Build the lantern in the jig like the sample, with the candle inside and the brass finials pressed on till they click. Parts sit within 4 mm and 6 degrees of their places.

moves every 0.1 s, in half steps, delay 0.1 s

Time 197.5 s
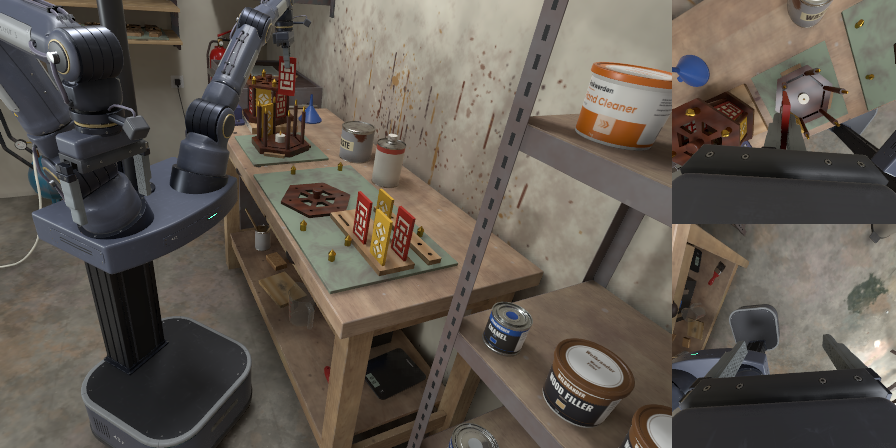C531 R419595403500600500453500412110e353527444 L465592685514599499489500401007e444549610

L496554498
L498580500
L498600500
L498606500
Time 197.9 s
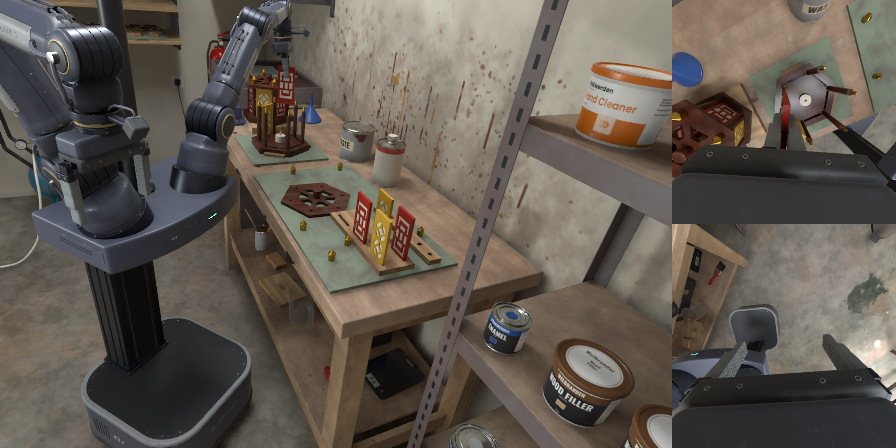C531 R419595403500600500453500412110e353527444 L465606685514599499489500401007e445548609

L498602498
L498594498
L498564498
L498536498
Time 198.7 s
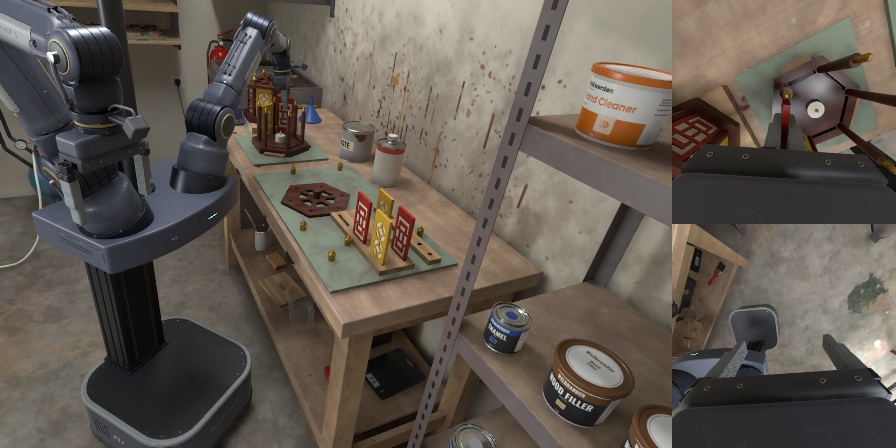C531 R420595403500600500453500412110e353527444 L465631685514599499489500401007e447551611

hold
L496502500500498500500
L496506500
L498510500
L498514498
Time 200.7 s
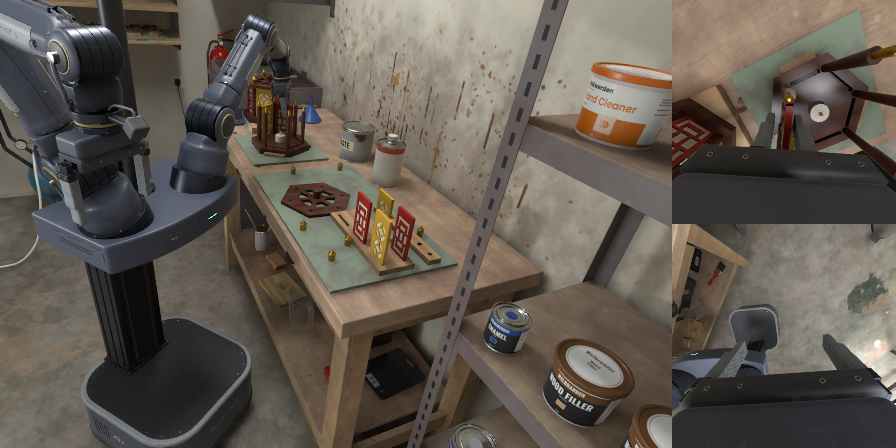C531 R419595403500600500453500412110e353527444 L465638685513599499490500401026e448553612

L498454498
L500430496
L509416483500494498500
L523422459500486498500
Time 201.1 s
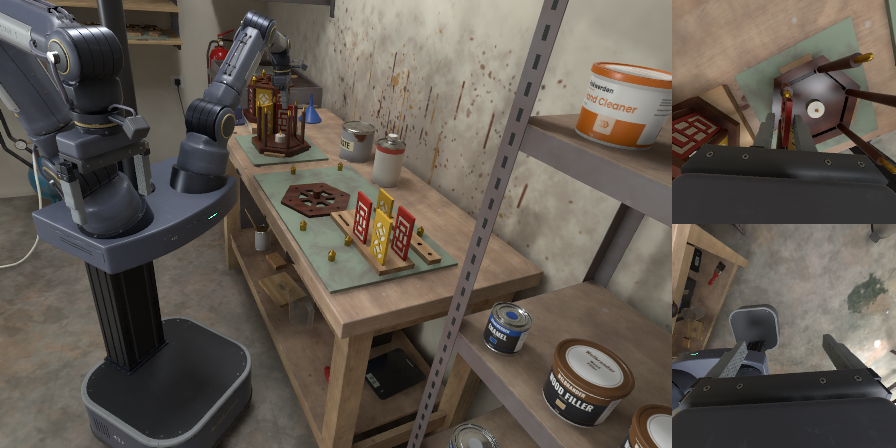C531 R419595403500600500453500412110e353527444 L465627685514599499490500400026e446549609

L536440434500478500504
L548460411498472500500
L552480403498468500500
L557492400500466500500
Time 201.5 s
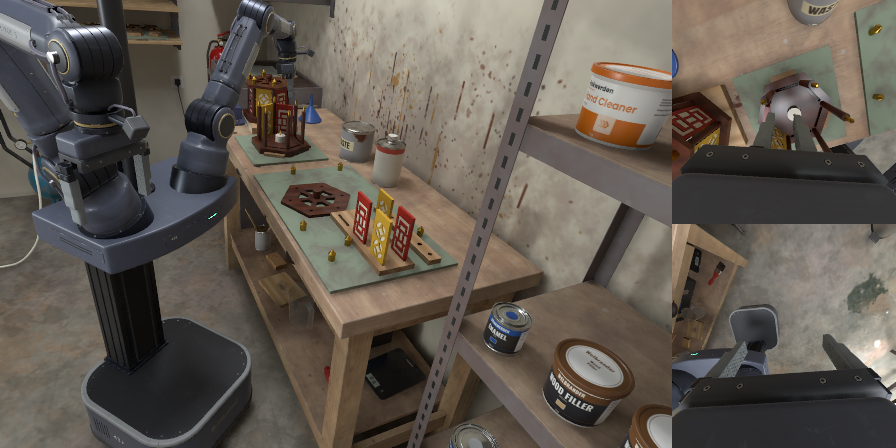C531 R420595403500600500453500412110e353527444 L474616670514599501507500400030e446537594

L557500398500466500500
L555502399498466500500
L557504400498464500500
L557504400500464500500
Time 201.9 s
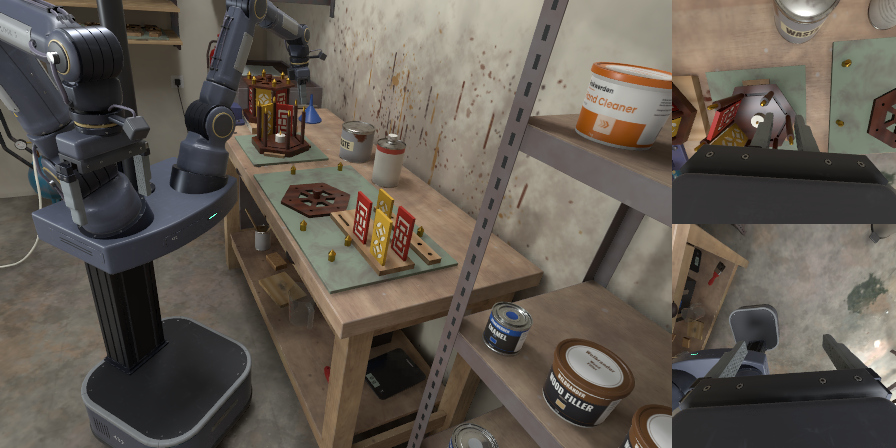C531 R420595403500600500453500412110e353527444 L486616649513599505532500405030e440530582

L557504398500466500500
L555502399498466500500
L557502402498466500500
L557504400498464500500
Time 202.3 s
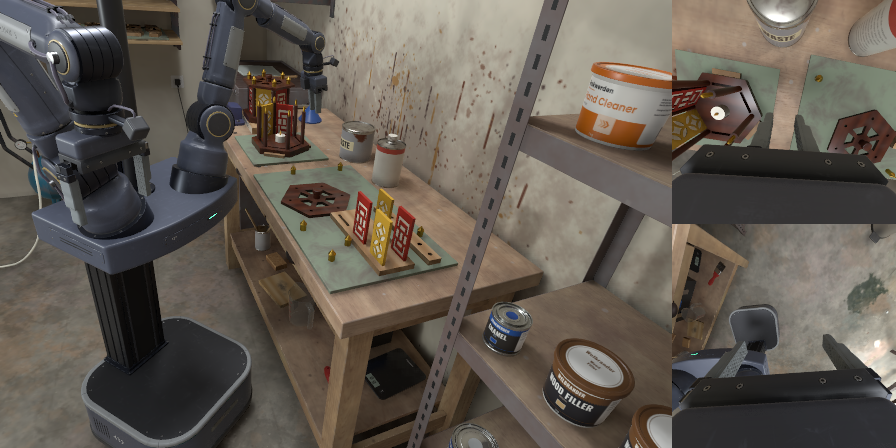C531 R419595403500600500453500412110e353527444 L498617628512599508554500416030e436527578

L557504400500464500500
L555504401500464500500
L555504399498464500500
L551504399498464500500
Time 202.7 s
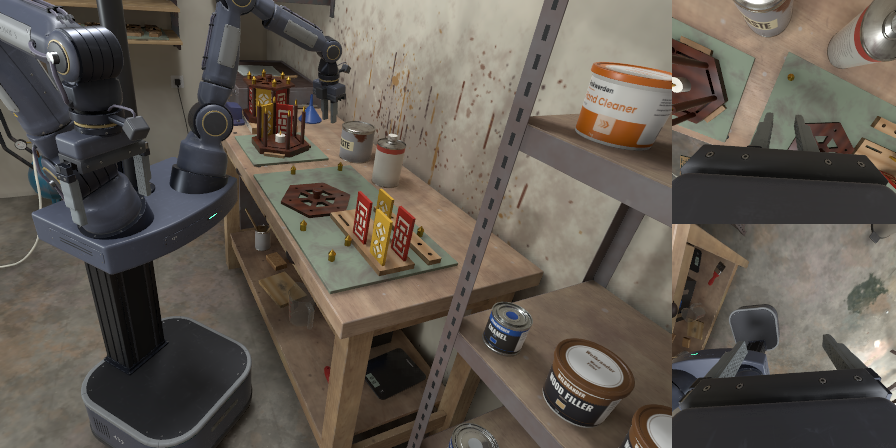C531 R420595403500600500453500412110e353527444 L511618607509599511573501432030e438528579

L549504395500464498500
L545504395500464498500
L543504393498464500500
L537504392498464500500
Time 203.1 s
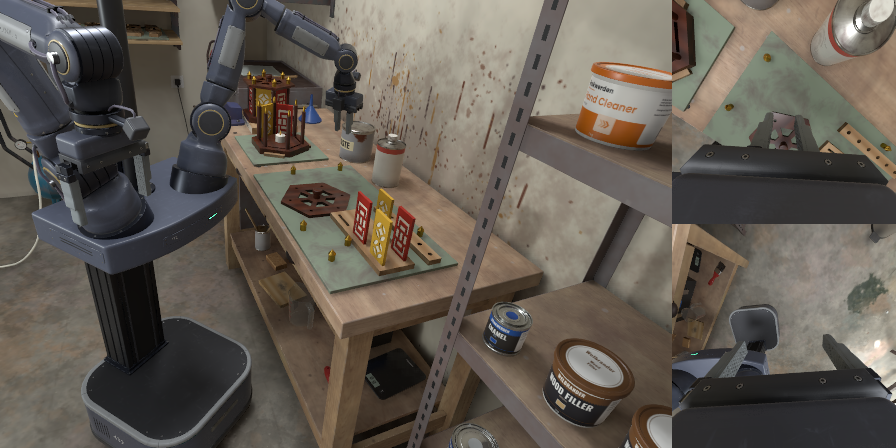C531 R420595403500600500453500412110e353527444 L522619585506599513588500453030e447530579

L533504392500464500500
L527504388500464500500e557522486
L523504389500464498500
L519504387500464498500
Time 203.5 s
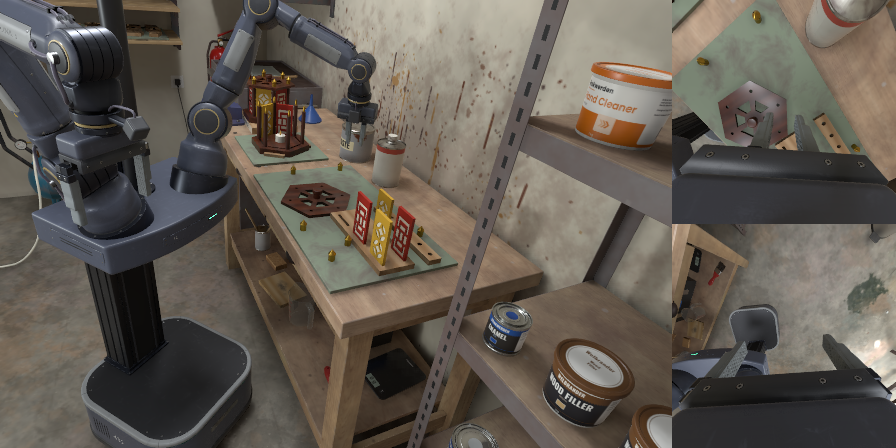C531 R420595403500600500453500412110e353527444 L529620562503599514597501477030e459535576

L515502387498464500500
L511502387498464500500
L508504384500464500500
L504504384500464500500
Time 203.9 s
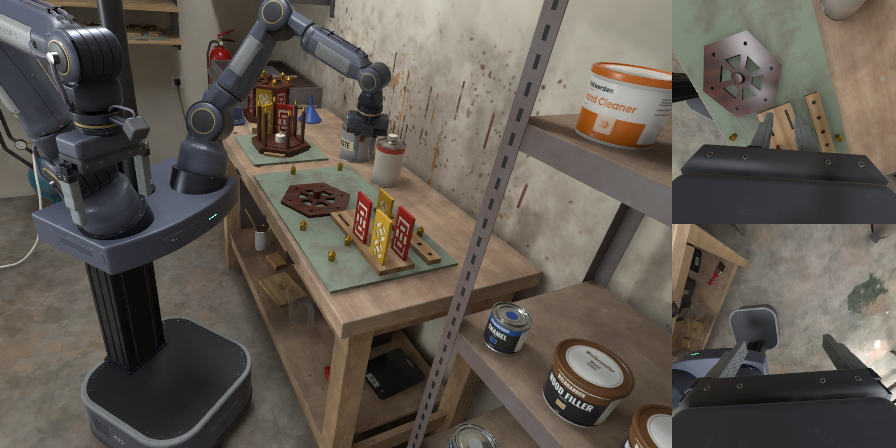C531 R420595403500600500453500412110e353527444 L533621537499599514600500504030e470539566

L498504386500466498500
L494504385500466498500
L493508393498468500500e534526440
L492514403498470500500e532528444
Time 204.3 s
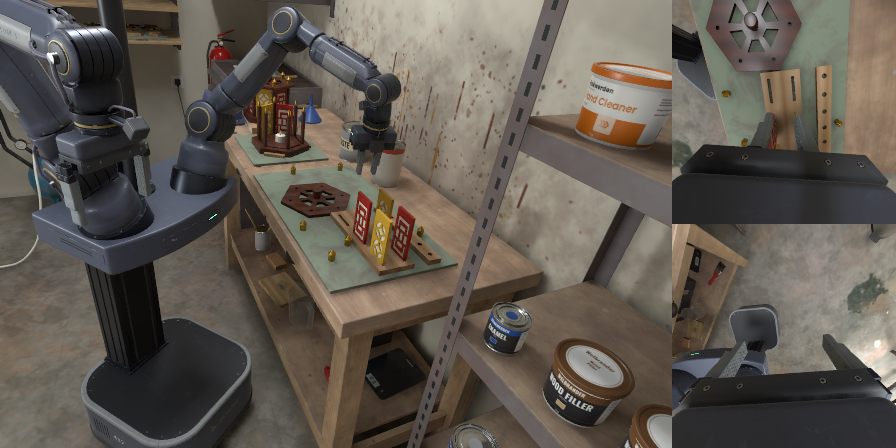C531 R420595403500600500453500412110e353527444 L533622513496599514596500528030e478544552

L495518429500478500500
L495520462500488500500
L499518488
L498510500
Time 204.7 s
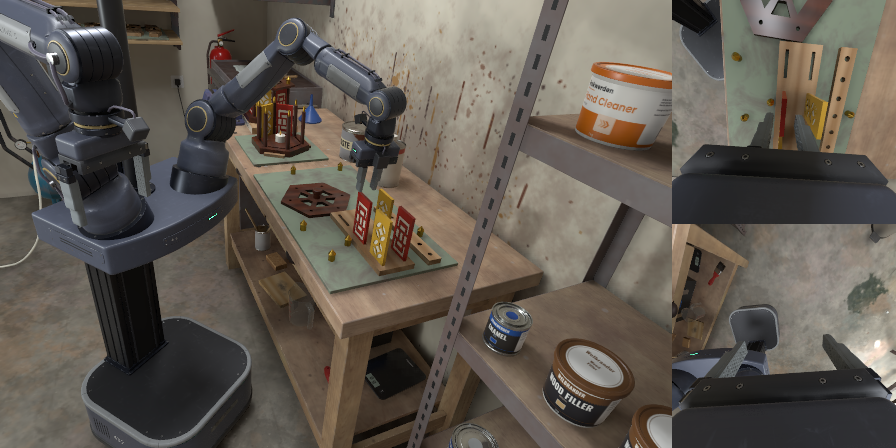C531 R420595403500600500453500412110e353527444 L532626500494599513591500541030e482547545

hold
hold
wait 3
L498500504
hold
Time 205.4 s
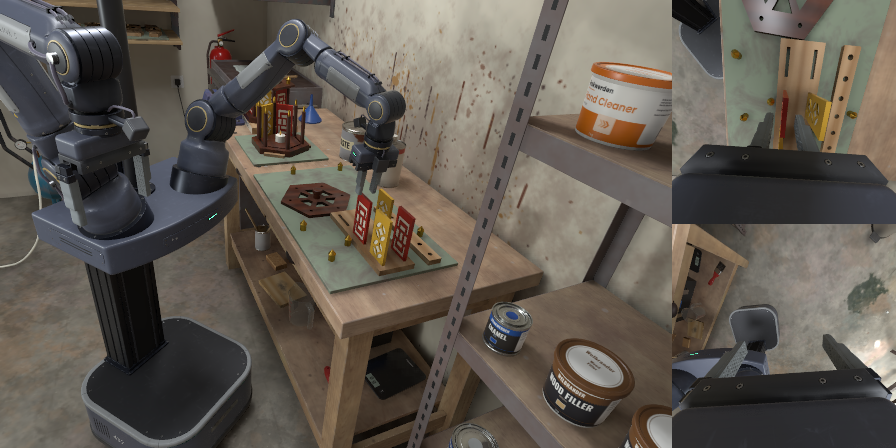C531 R420595403500600500453500412110e353527444 L532627500494599513591500541030e482547546

hold
hold
L500510502
L500522502
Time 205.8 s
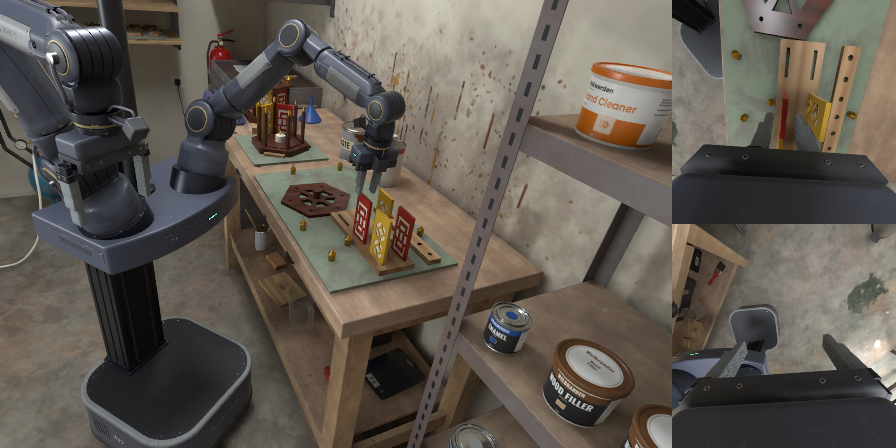C531 R420595403500600500453500412110e353527444 L532628500494599513591500541030e482547546

L498542502
L498552502
L498548502
L500532502
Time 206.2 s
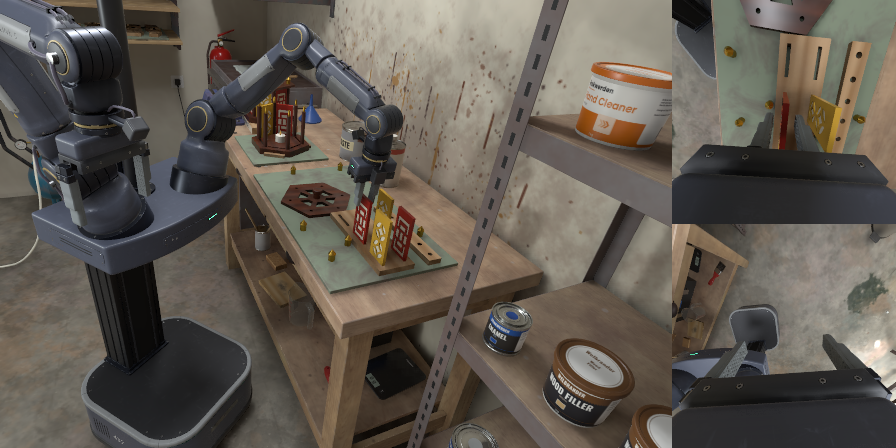C531 R420595403500600500453500412110e353527444 L532637500494599513591500541030e484550544

L498514502
L498504502
hold
L498498502500500498470
hold
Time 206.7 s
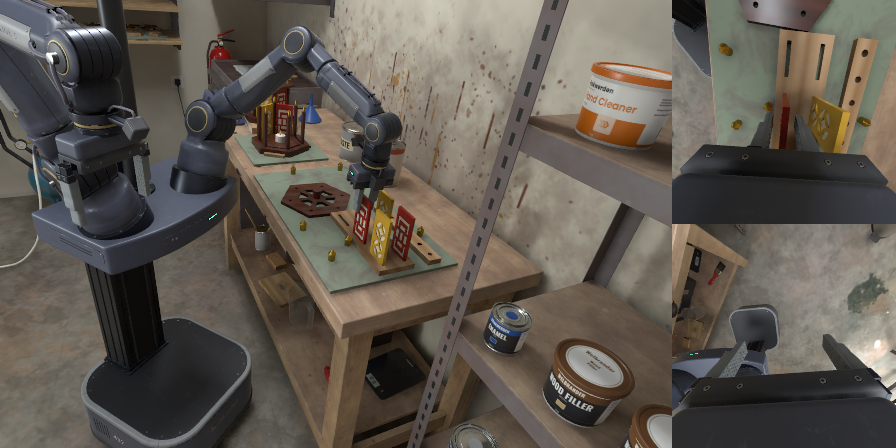C531 R420595403500600500453500412110e353527444 L532639500494599513591500541030e485551544

hold
hold
hold
hold
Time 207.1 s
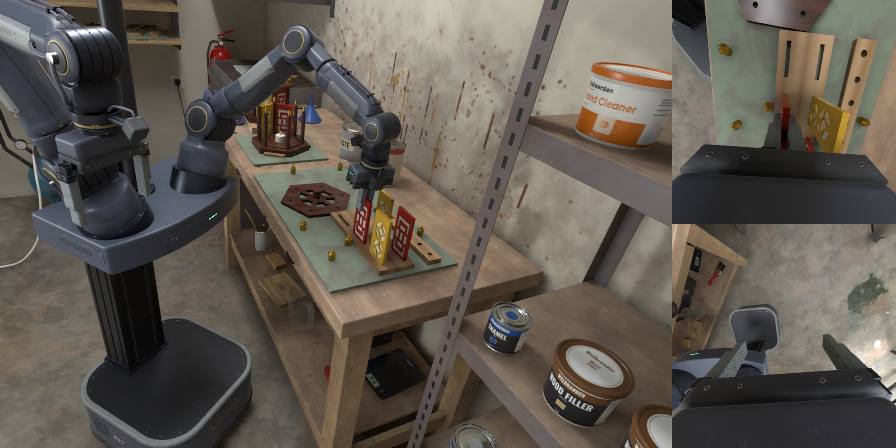C531 R420595403500600500453500412110e353527444 L532639500495599513591500541007e484550544

L500498500
L500486500
L498474502
L495462508
L493460518
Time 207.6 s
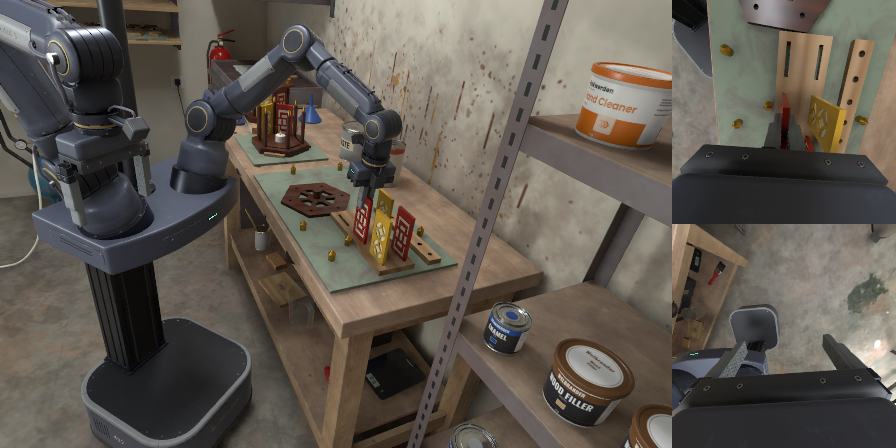C531 R420595403500600500453500412110e353527444 L532636500494599513591500541007e483549545

L485460543
L477462573e468468558
L470466594
L467466608
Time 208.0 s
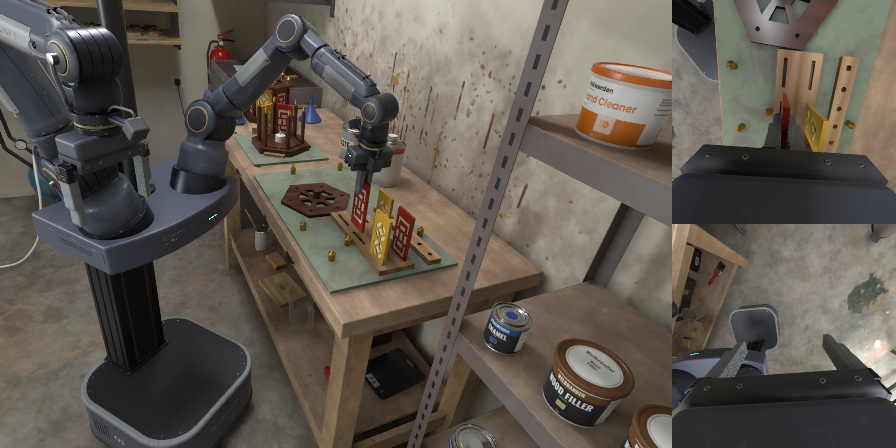C531 R420595403500600500453500412110e353527444 L529628511495599513591499541007e476542556

L465468608500500502500
L465470610
L465470608
L465470608
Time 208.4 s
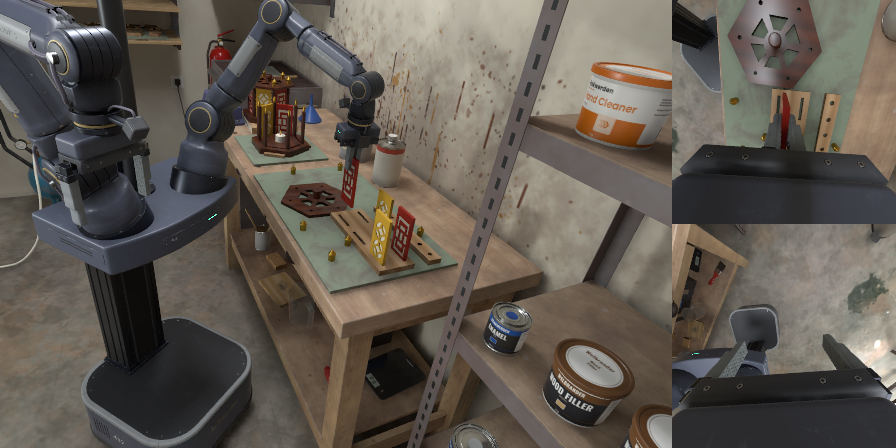C531 R420595403500600500453500412110e353527444 L521622534494599513591500541007e462534568

L465470610500500500500
L465470608
L465468608
L465468608
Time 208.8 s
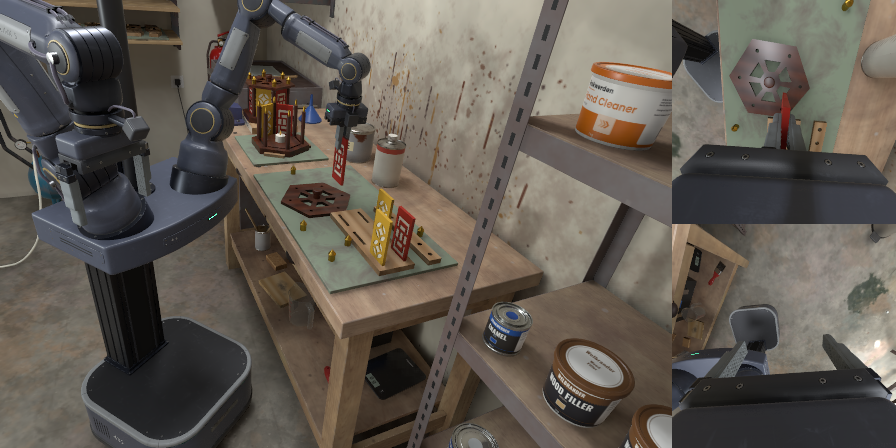C531 R420595403500600500453500412110e353527444 L514616557494599512591500541007e447529576

L465470610
L465470608
L463468608
L461468606
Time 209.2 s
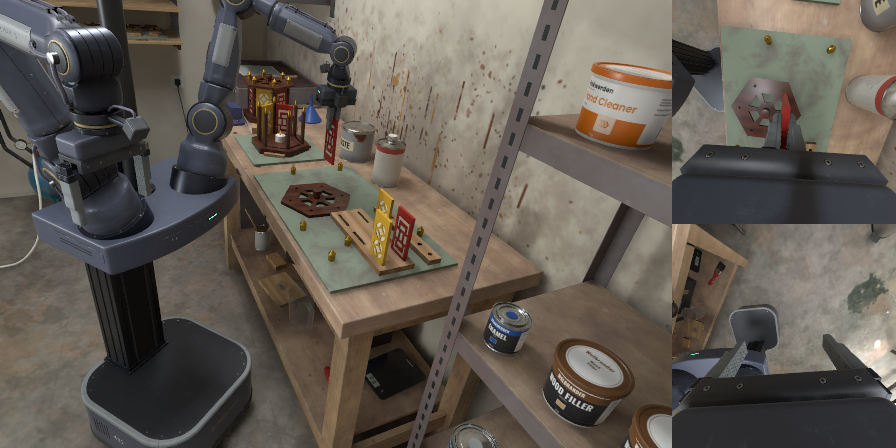C531 R420595403500600500453500412110e353527444 L507609580494599512591500541007e434527578

L459470604
L455470605
L451470603
L447468601
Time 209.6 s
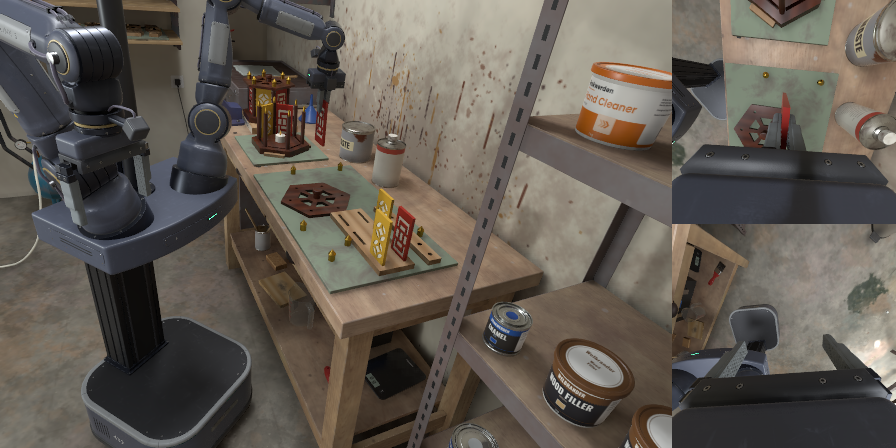C531 R420595403500600500453500412110e353527444 L498603602494599512591500541007e426526577

L441468598
L440470596
L434470594
L430470590
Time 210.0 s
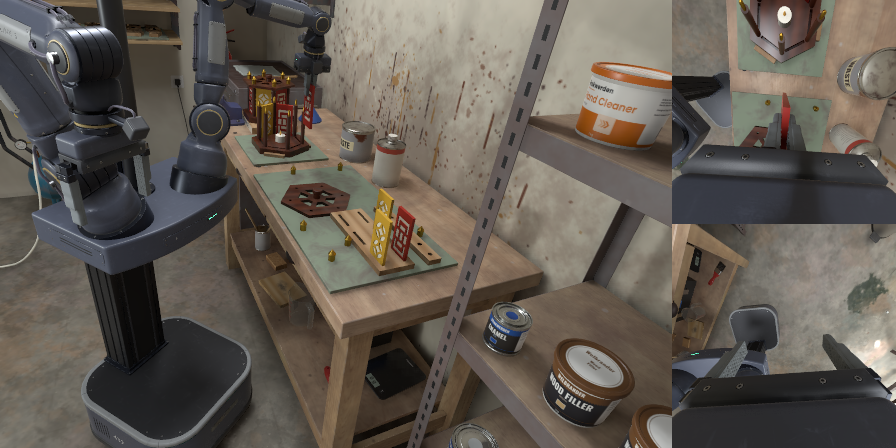C531 R419595403500600500453500412110e353527444 L486597622494599512591500541007e422525575

L426468587
L424470583
L419472579
L415472575
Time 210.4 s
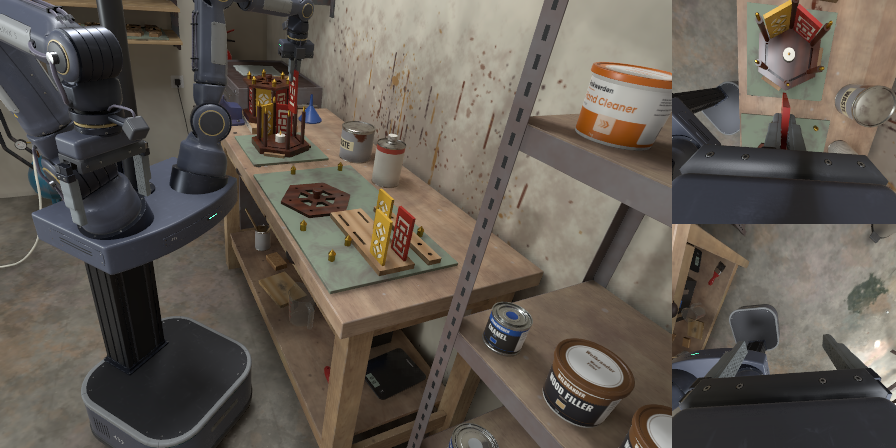C531 R419595403500600500453500412110e353527444 L470591640494599512591500541007e422525574

L411474570
L409480570
L422498559
L437514548
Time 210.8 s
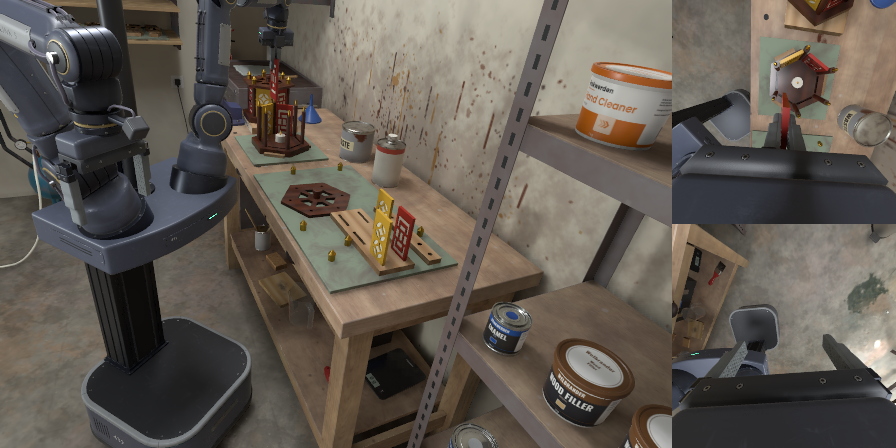C531 R419595403500600500453500412110e353527444 L451586655494599512591500541007e427525575

L462524530
L481526513
L494518502
L498508500
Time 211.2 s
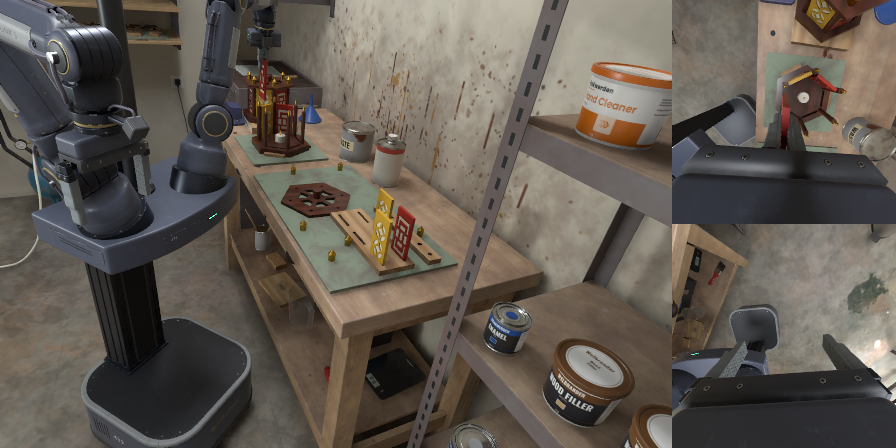C531 R419595403500600500453500412110e353527444 L444591660494599512591501541007e432526576

hold
hold
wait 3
L500500496
hold
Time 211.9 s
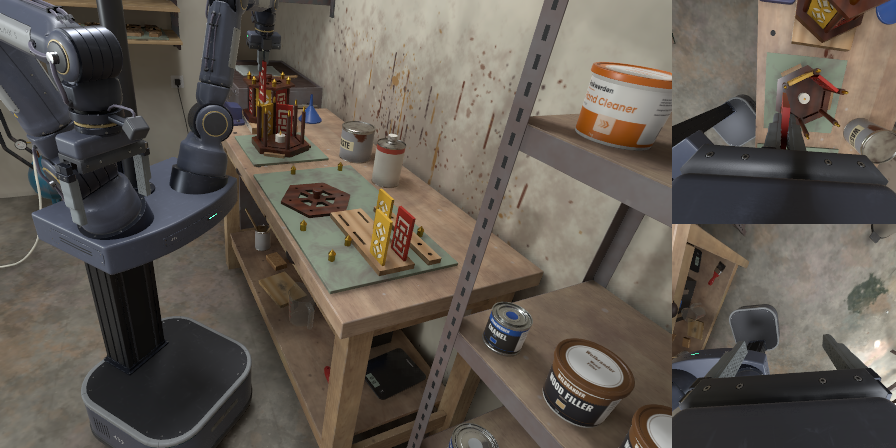C531 R419595403500600500453500412110e353527444 L444592660494599512591501541007e432526576

hold
hold
L498512500500500498500
L498530502
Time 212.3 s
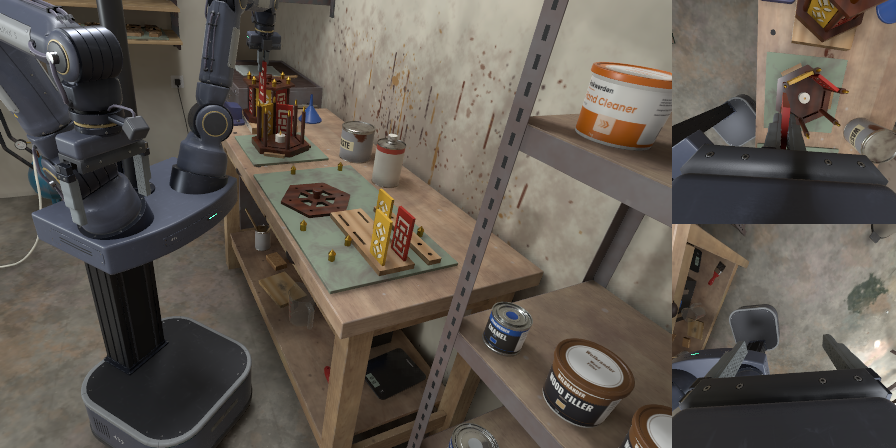C531 R419595403500600500453500412110e353527444 L444592660494599513591500541007e431526576

L498558502
L498582500
L498600500
L498608500
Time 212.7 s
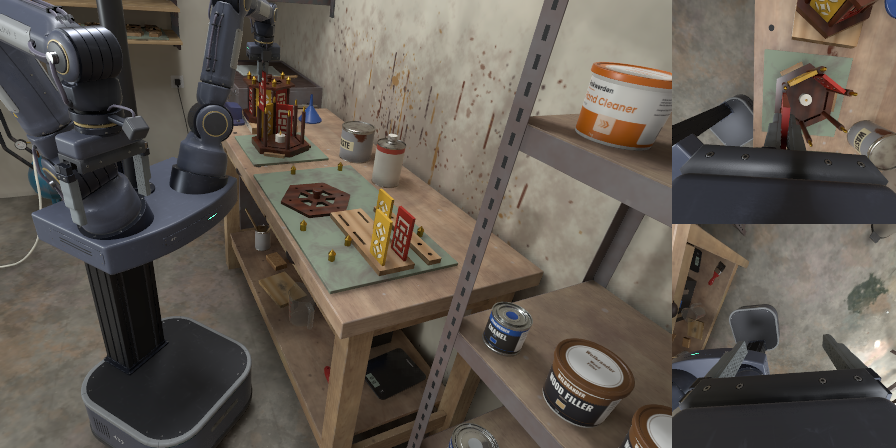C531 R419595403500600500453500412110e353527444 L444606660495599512591500541007e437528579

L498604500
L500592500502500500500
L498564500
L498538498
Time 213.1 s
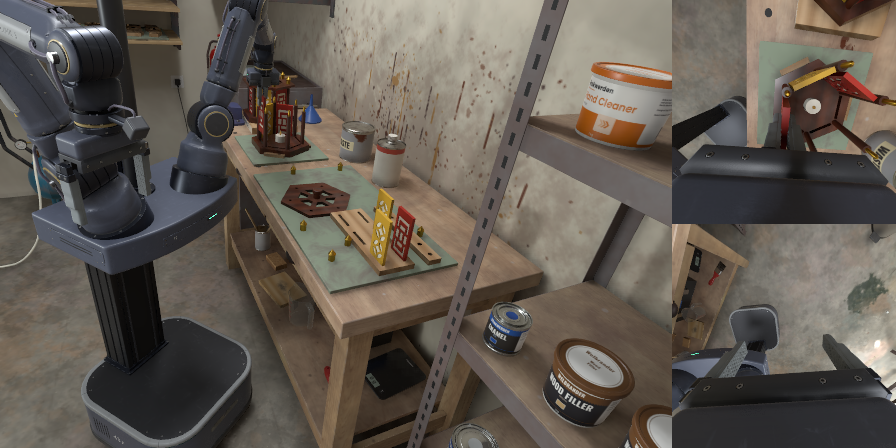C531 R420595403500600500453500412110e353527444 L444627660494599513591500541007e447532584

L498516498
L500506498
L500500500
hold
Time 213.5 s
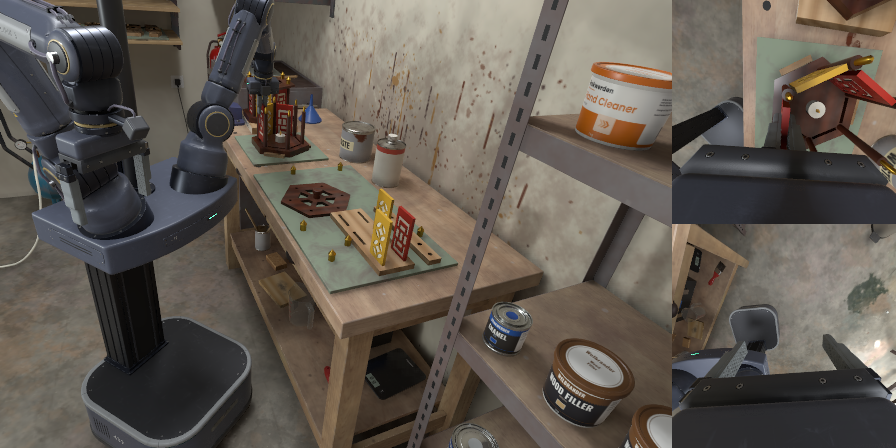C531 R419595403500600500453500412110e353527444 L444631660495599513591500541007e448533585

hold
hold
L500502500
L500506500
L500512500
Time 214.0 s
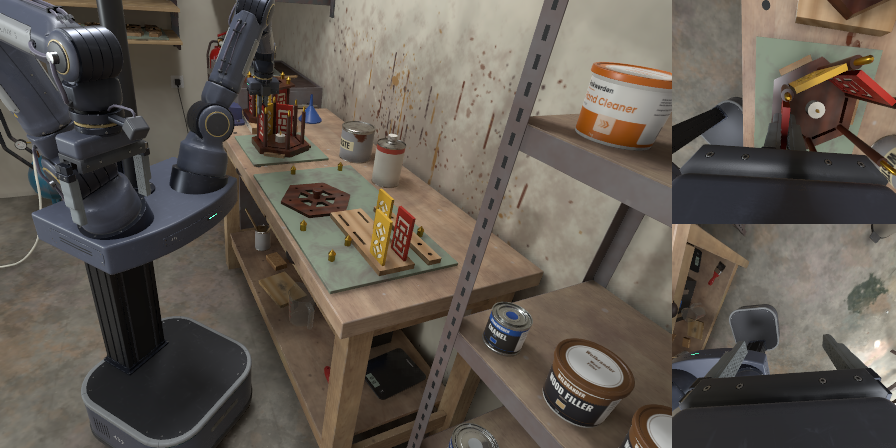C531 R419595403500600500453500412110e353527444 L444632660495599513591500541007e449534585

L498516500
L498518500
L498518498
L500516498
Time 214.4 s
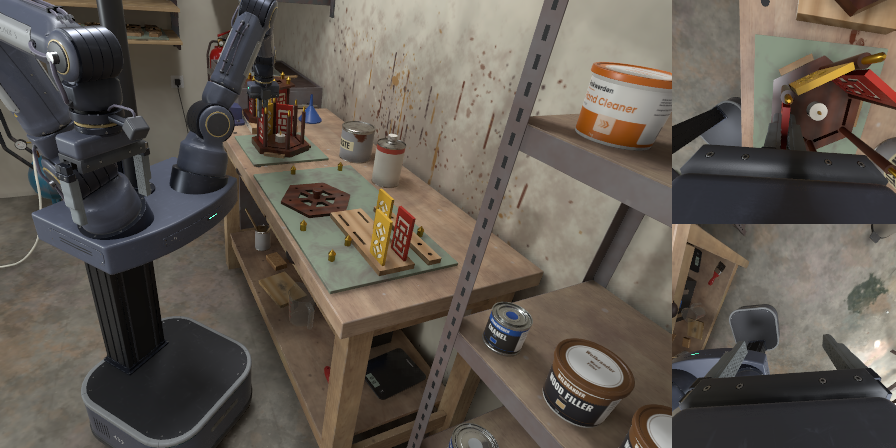C531 R419595403500600500453500412110e353527444 L444636660495599513591500540007e451535587

L500512500
L498506500
hold
hold
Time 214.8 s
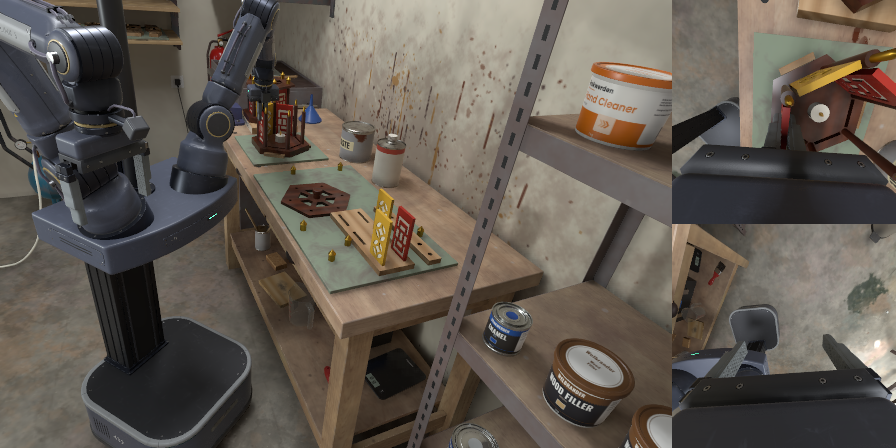C531 R419595403500600500453500412110e353527444 L444637660495599513591500541007e451536587

L500500500500500500519
hold
hold
hold
hold
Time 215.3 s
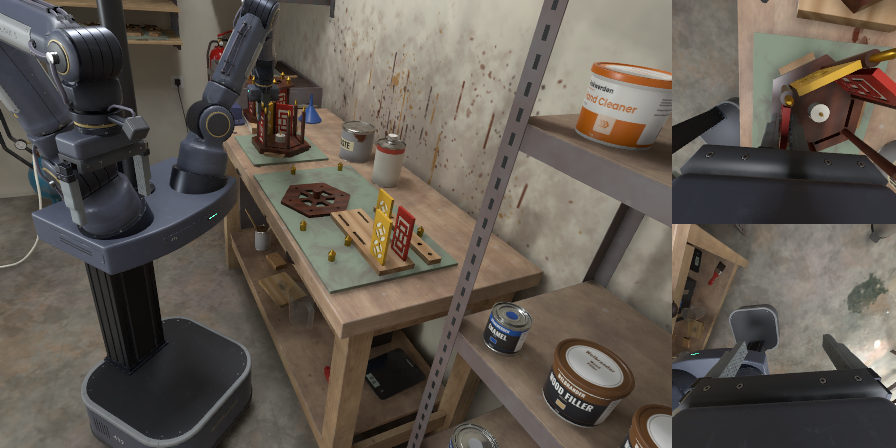C531 R419595403500600500453500412110e353527444 L444638660494599513591500541026e452536587

hold
L498492498
L498480498
L498456498
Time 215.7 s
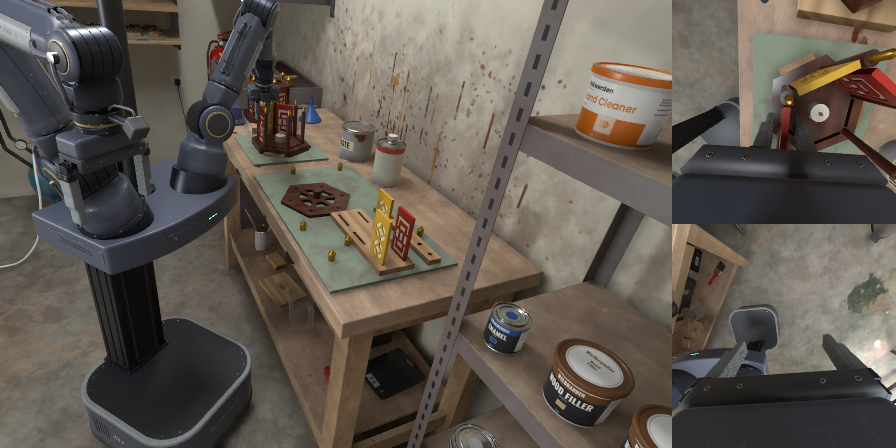C531 R420595403500600500453500412110e353527444 L444636660495599513591500540026e451535587

L500428498
L507416486
L520418467
L536434444498500500504
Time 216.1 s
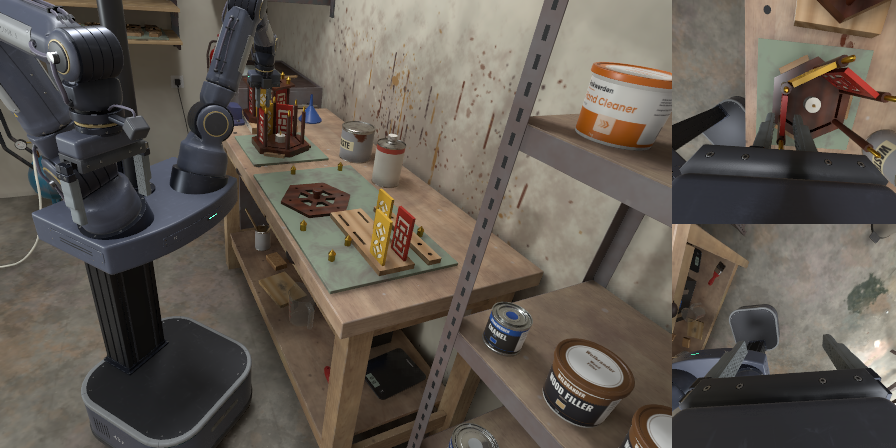C531 R419595403500600500453500412110e353527444 L446620657495599513591500541026e438528579

L549458423e402476465
L556478411
L560490406
L563498402
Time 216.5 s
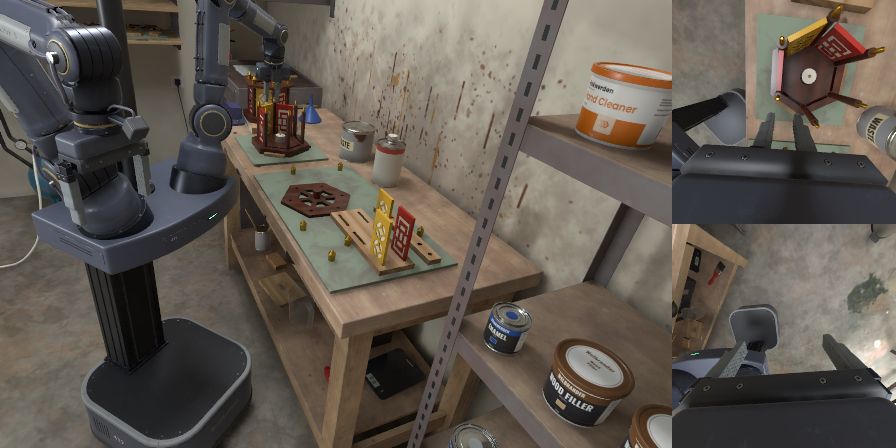C531 R419595403500600500453500412110e353527444 L458614639495599513591500540030e420525573

L562502404
L562504404
L562504404
L562502404
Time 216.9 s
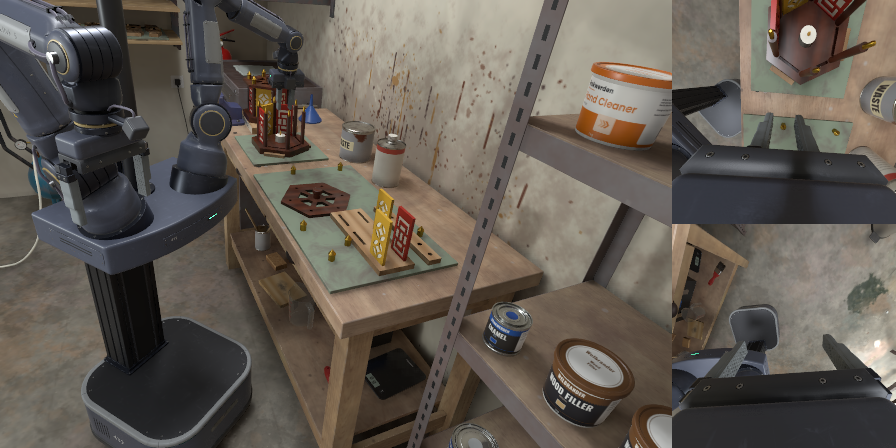C531 R419595403500600500453500412110e353527444 L471615619494599513591500540030e415525572

L560502404
L562504404
L562506404
L562506406
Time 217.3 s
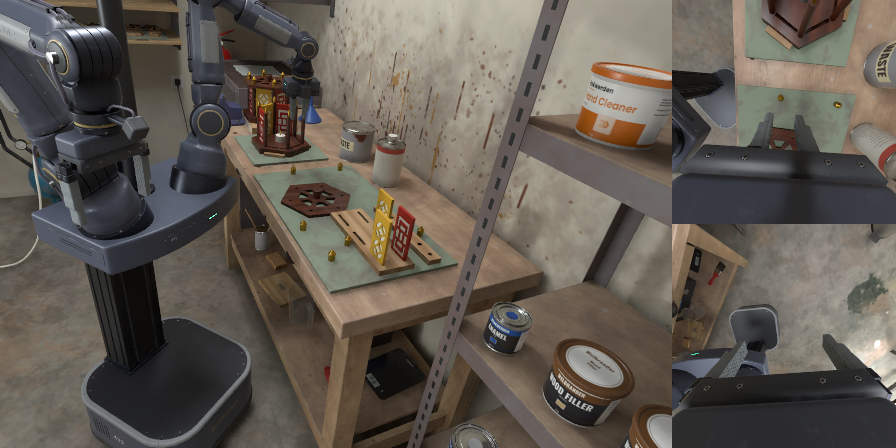C531 R419595403500600500453500412110e353527444 L485615599494599513591500540030e419525575

L560506408
L560506408
L560506404
L562506406500500500500
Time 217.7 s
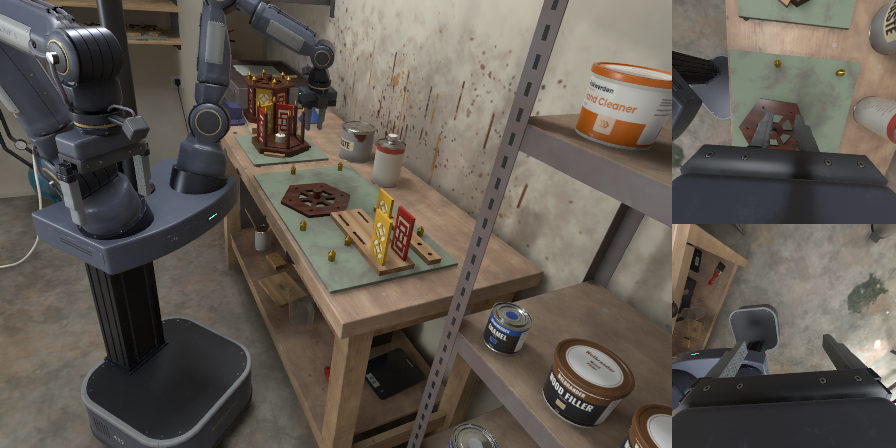C531 R419595403500600500453500412110e353527444 L498617579495599513591500541030e430526577

L562506406
L562506404
L560506406
L558506408
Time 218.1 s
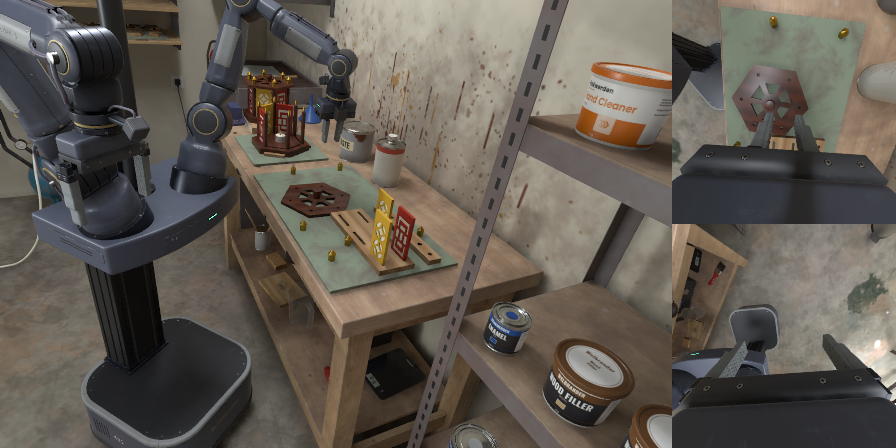C531 R420595403500600500453500412110e353527444 L512618559494599513591500541030e447530577

L558506408
L560506406
L560506408
L560506408
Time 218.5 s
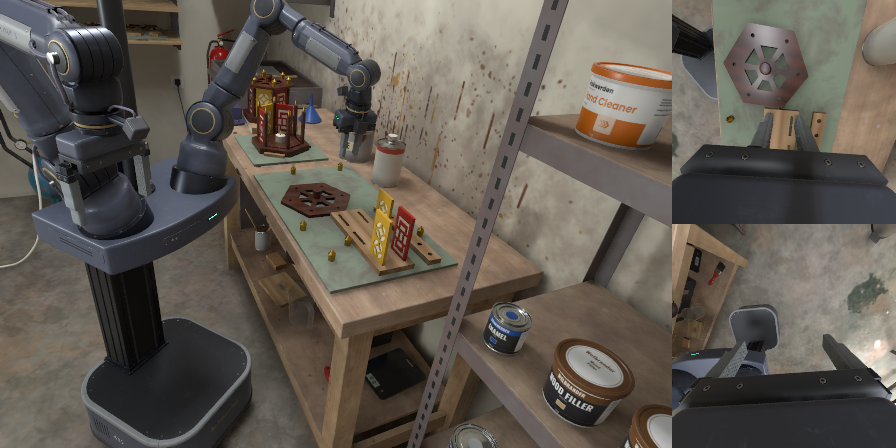C531 R420595403500600500453500412110e353527444 L525620539494599513591500541030e465536569

L560506408
L560506406
L560508406
L556510411
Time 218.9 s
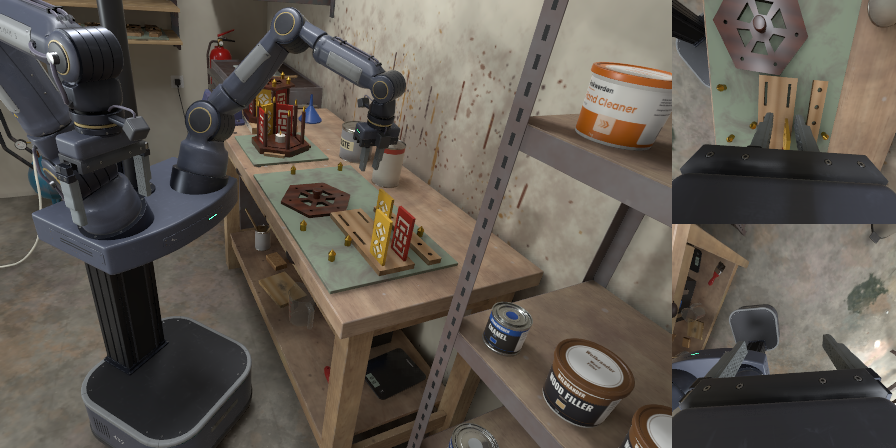C531 R420595403500600500453500412110e353527444 L539621519494599513591500541030e480545556

L549516425
L536520444
L518522471
L505516492e512516497
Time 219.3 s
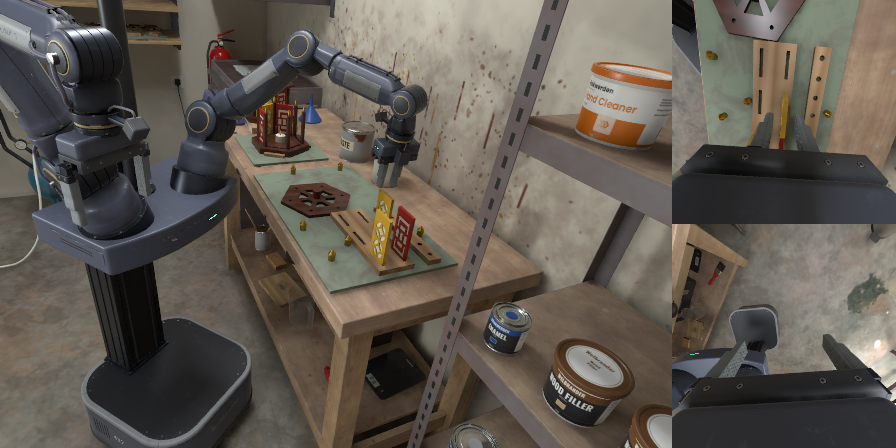C531 R420595403500600500453500412110e353527444 L547626507494599513591500541030e487554545

L500510500
hold
hold
hold
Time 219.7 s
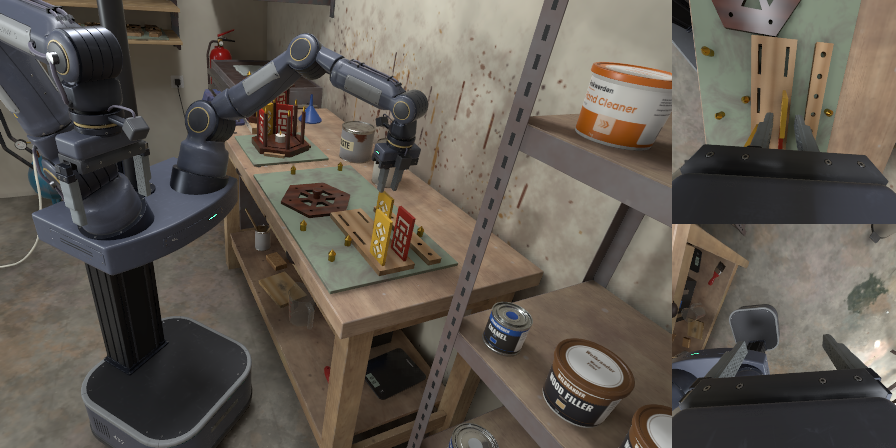C531 R420595403500600500453500412110e353527444 L547627507495599513591500541030e488555546

hold
hold
L498498504
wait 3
L498510502
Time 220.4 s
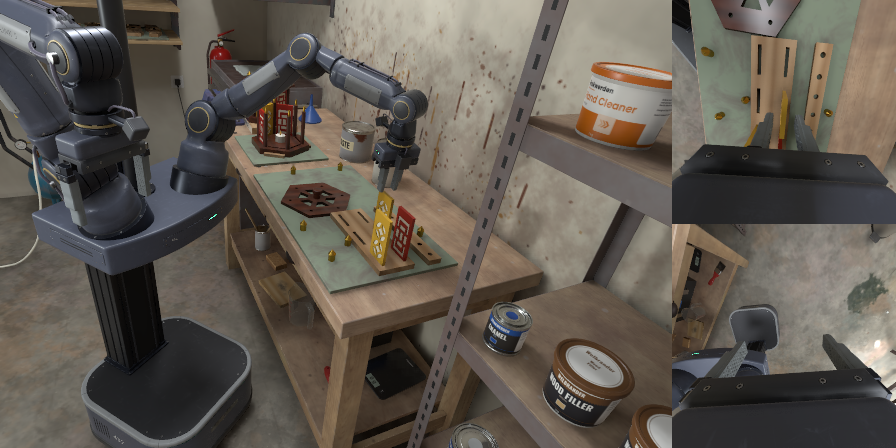C531 R420595403500600500453500412110e353527444 L547627507495599513591500541030e488555546

L498522502
L500540502
L500552500
L498548502
